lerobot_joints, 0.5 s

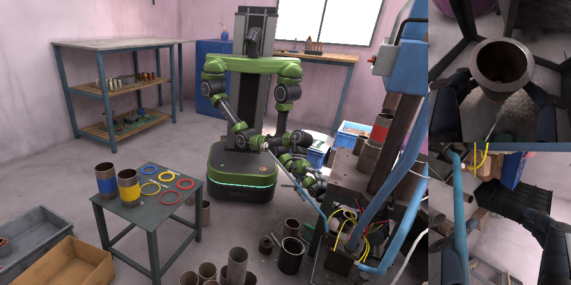R joints -44 50 68 -28 -94 8, 722 246 527, 91 25 -33, 19 44 87, 79, tips 0 -48 146, 12 48 147, -12 47 147. L joints 35 -4 84 -11 -18 129, 442 588 139, 6 78 -62, 100 -7 0, 62, tips 0 39 145, 12 -40 147, -12 -40 147. Torso joints 10. Base. Camera 1541 -83 1119, -89 -7 -45, -10 99 4
{"right_j1.pos": -44.5, "right_j2.pos": 49.8, "right_j3.pos": 68.0, "right_j4.pos": -28.2, "right_j5.pos": -94.2, "right_j6.pos": 8.0, "right_grip.pos": 63, "right_thumb_x.pos": 0.0, "right_thumb_y.pos": -48.4, "right_thumb_z.pos": 145.6, "right_index_x.pos": 11.5, "right_index_y.pos": 47.6, "right_index_z.pos": 146.9, "right_middle_x.pos": -11.5, "right_middle_y.pos": 47.5, "right_middle_z.pos": 146.8, "left_j1.pos": 35.1, "left_j2.pos": -4.1, "left_j3.pos": 84.1, "left_j4.pos": -11.0, "left_j5.pos": -18.4, "left_j6.pos": 129.1, "left_grip.pos": 49, "left_thumb_x.pos": 0.0, "left_thumb_y.pos": 39.1, "left_thumb_z.pos": 144.7, "left_index_x.pos": 11.5, "left_index_y.pos": -39.9, "left_index_z.pos": 146.6, "left_middle_x.pos": -11.5, "left_middle_y.pos": -39.7, "left_middle_z.pos": 146.7, "t1.pos": 9.7, "forward.pos": 0.0, "left.pos": 0.0, "turn_left.pos": 0.0}

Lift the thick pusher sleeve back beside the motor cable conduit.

{"right_j1.pos": -44.7, "right_j2.pos": 51.0, "right_j3.pos": 66.6, "right_j4.pos": -28.0, "right_j5.pos": -93.8, "right_j6.pos": 9.2, "right_grip.pos": 51, "right_thumb_x.pos": 0.0, "right_thumb_y.pos": -37.3, "right_thumb_z.pos": 146.4, "right_index_x.pos": 11.5, "right_index_y.pos": 47.2, "right_index_z.pos": 146.8, "right_middle_x.pos": -11.5, "right_middle_y.pos": 47.4, "right_middle_z.pos": 146.7, "left_j1.pos": 35.1, "left_j2.pos": -4.2, "left_j3.pos": 84.0, "left_j4.pos": -11.1, "left_j5.pos": -18.1, "left_j6.pos": 129.2, "left_grip.pos": 38, "left_thumb_x.pos": 0.0, "left_thumb_y.pos": 3.9, "left_thumb_z.pos": 133.4, "left_index_x.pos": 11.5, "left_index_y.pos": -8.9, "left_index_z.pos": 138.6, "left_middle_x.pos": -11.5, "left_middle_y.pos": -8.6, "left_middle_z.pos": 138.8, "t1.pos": 10.2, "forward.pos": 0.0, "left.pos": -0.1, "turn_left.pos": 0.0}
